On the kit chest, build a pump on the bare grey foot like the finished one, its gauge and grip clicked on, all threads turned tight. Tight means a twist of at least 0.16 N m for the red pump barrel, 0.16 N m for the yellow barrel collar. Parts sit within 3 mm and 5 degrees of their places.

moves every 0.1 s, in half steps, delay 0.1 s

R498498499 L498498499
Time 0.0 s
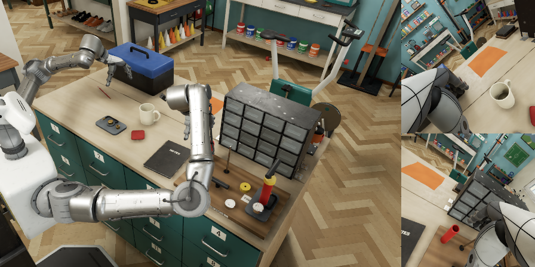C539 R507685481500600500569500573104t509490633i525612635m507613635r489613631e504676388 L412690576500600500431500427104t509510633i525388635m506387635r489387631e316681570

hold
Lr499511501
Lr499545493
Li501500500r500564468
Lr501555443
Lr502526448
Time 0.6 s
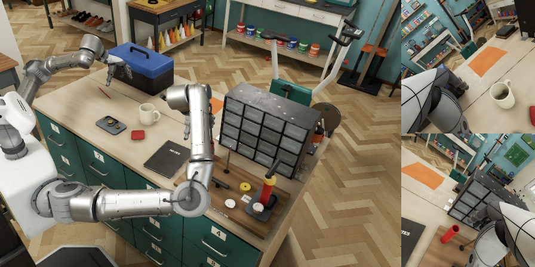C539 R507685481500600500569500573104t509490633i525612635m507613635r489613631e504676388 L412690576500600500431500427104t509510633i525388635m506387635r487443614e316681570

hold
hold
Lr500500498
R496494498 L497494496
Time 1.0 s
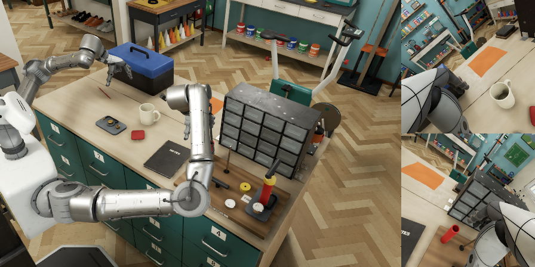C539 R507685481500600500569500573104t509490633i525612635m507613635r489613631e504676388 L412690576500600500431500427104t509510633i526388635m506387635r489456572e316681570

R496480498e501484503 L497480496e504484500
R499464497e501468503 L498464499e504468500
R499450497e500458504 L498452499e506458501
R496450498e501458507 L496450498e506460501
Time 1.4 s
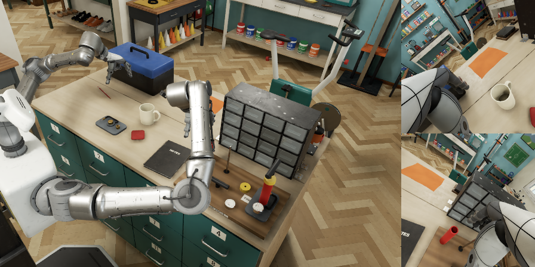C539 R507679481500600500569500573104t509490633i525612635m507613635r489613631e504669388 L412684576500600500431500427104t509510633i526388635m506387635r489456572e316674570

R496452498e501458507 L496452498e506458501
R498454499e500458504 L498454499e504458500
R498462499e500464504 L498462499e504464500
R498466499e500468504 L498466499e504468502
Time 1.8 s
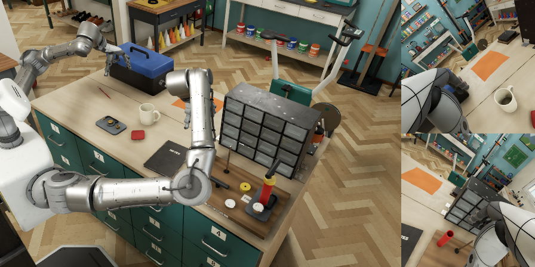C539 R507669481500600500569500573104t509490633i525612635m507613635r489613631e504660388 L412674576500600500431500427104t509510633i526388635m506387635r489456572e316665570

R498472499e502472501 L498472499e502472501
Re502482501 Le501482503
R497496496
L499498497
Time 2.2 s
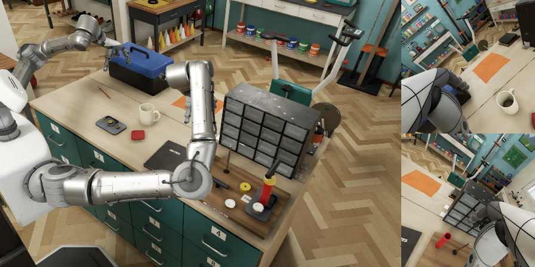C539 R507665481500600500568500573104t509490633i525612635m507613635r489613631e504656387 L412670576500600500431500427104t509510633i526388635m506387635r489456572e316661570

R498498499
hold
hold
B500495501
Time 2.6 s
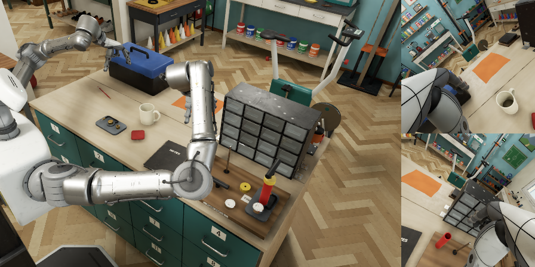C539 R507665481500600500569500573104t509490633i525612635m507613635r489613631e504656387 L412670576500600500431500427104t509510633i526388635m506387635r489456572e316661570

B500486504
B500476507
B500467509
B500458510
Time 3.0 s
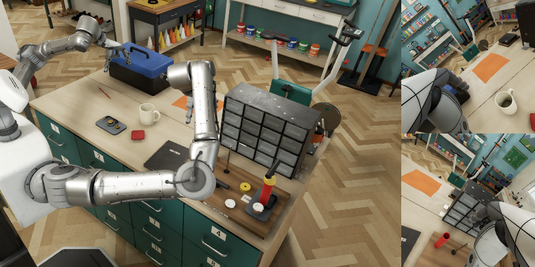C539 R510665479500600500567500574104t509490633i525612635m507613635r489613631e511656383 L414670572500600499432500426104t509510633i526388635m506387635r489456572e320661563

B500450512
B501444515
B501439516
B501435517
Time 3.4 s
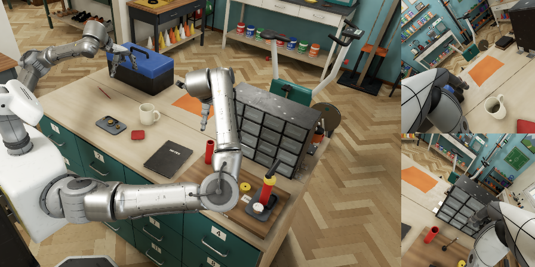C539 R525665469500600500564500576104t509490633i525612635m507613635r489613631e531656375 L425670559500600500435500424104t509510633i526388635m506387635r489456572e332661545

B501433518
B501432518
B500433517
B500435517
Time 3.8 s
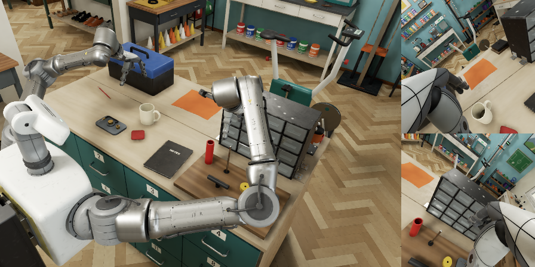C539 R544665459500600500560500580104t509490633i525612635m507613635r489613631e555656364 L440670543500600500440500420104t509510633i526388635m506387635r489456572e347661524

B501439516
B501443515
B500449513
B500457511
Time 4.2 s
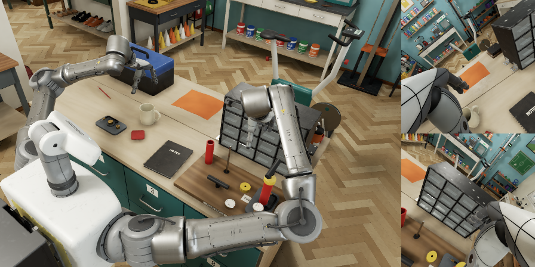C539 R562665450500600500556500583104t509490633i525612635m507613635r489613631e575656357 L454670529500600500444500417104t509510633i526388635m506387635r489456572e361661506

B500465509
B500475507
B500484504
hold
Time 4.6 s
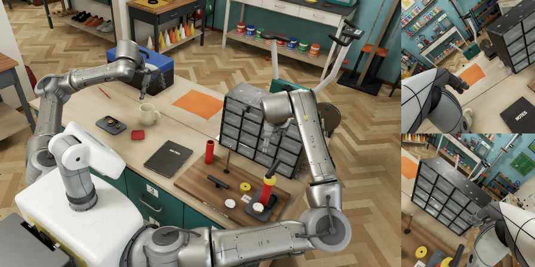C539 R571665446500600500554500584104t509490633i525612635m507613635r489613631e585656354 L461669522499600500446500416104t509510633i526388635m506387635r489456572e367661498

hold
hold
hold
hold
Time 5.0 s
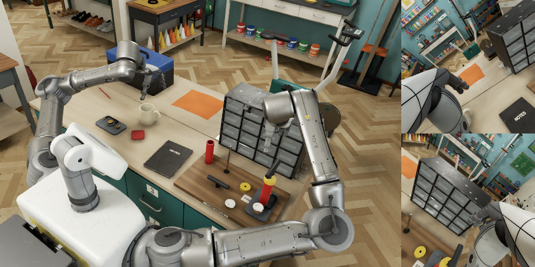C539 R571665446500600500554500584104t509490633i525612635m507613635r489613631e586656354 L461670522500600500446500416104t509510633i526388635m506387635r489456572e368661498

hold
hold
hold
hold
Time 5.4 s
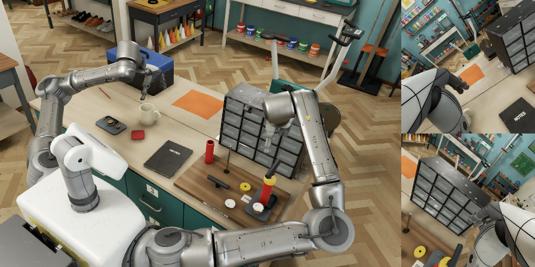C539 R572665446500600500554500584104t509490633i525612635m507613635r489613631e586656353 L461670522500600500446500416104t509510633i526388635m506387635r489456572e368661498

R506498485500502500500 L509506487t501495501i500504501m500503500
R517498468500504500500 L524516472500502500500t501491501i500508501m500507500
R531498446500508500500 L542528454t502489500i500510500m500510500
R540498428500510500500 L557540440500502500500t502490500i500510500m500511500
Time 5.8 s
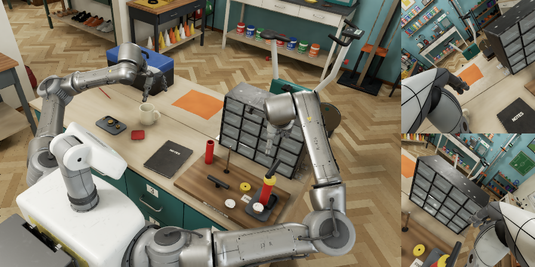C539 R574665441500600500556500583104t509490633i525612635m507613635r489613631e586656346 L465672518500600500445500416094t510503634i526394636m506392635r489456572e372663500

R549498417500512500500 L566546431500504500500t502491500i500509499m500511500
R551498412500512500500 L569548430500504500500t502490500i500510500m500511500
R551498412500514500500 L569548430500504500500t501495500i500504500m500505500
R551498412500514500500 L569548430500504500500t501496500i500504500m500505500e569510507
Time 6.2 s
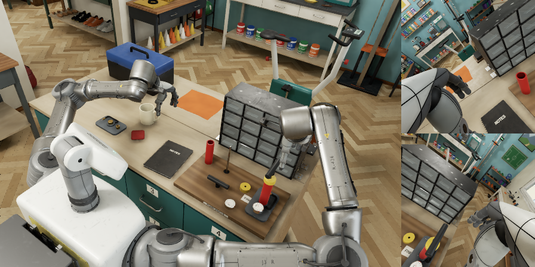C539 R585665423500600500563500577104t509490633i525612635m507613635r489613631e584654325 L479683504499600500443500418069t512491634i526406635m506406635r489456572e387668502

R550498414500512500500 L567548429501504498500t500497500i500503500e570496501
R549496413498512499500 L567550429499504497500t501482499i499510500m500509499r500500497e570508501
R549496413498514499500 L566550431498506499500t500499500i500502500m500502500r500500499
R549498413500514500500 L565548433t500491499i500505499m500506499
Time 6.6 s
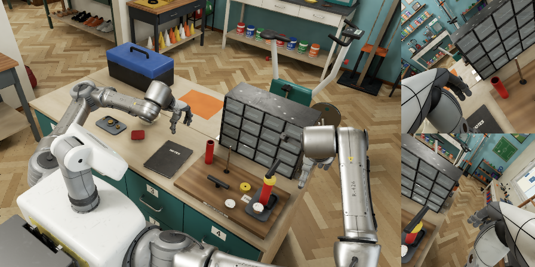C539 R597665404500600500571500571104t509490633i525612635m507613635r489613631e575647304 L495694488500600500441500420053t513482634i525413636m506412635r489456570e403669502

R550498414500514500500 L566548431500504500500t499508500i500497500m500497501r500500502
R548496414500514500500 L567550429501504498500i500498500r500500501e580504486
R546496418500512500500 L568550432499504497500e579494479
R540498424500510500500 L565548433499504497500
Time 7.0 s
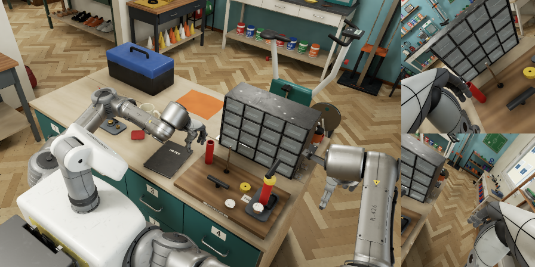C539 R608665386500600500578500563104t509490633i525612635m507613635r489613631e559633289 L511705473499600500438500421059t513486634i525411635m506411636r489456571e422671499

R531498442500508500500 L568548432499504497500
R520498463500506500500 L568548432500504500500
R509498482 L568548432500504500500
L566550431499504497500e575526456
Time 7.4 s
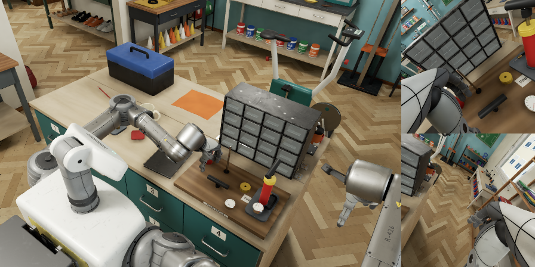C539 R615665375499600500581501559104t509490633i525612635m507613635r489613631e553629285 L526716458499600500436500423061t512488634i525411635m506410636r489456571e441677490

L562546433499504497500
L557542440501504498500
L545532454
L530520469499502497500
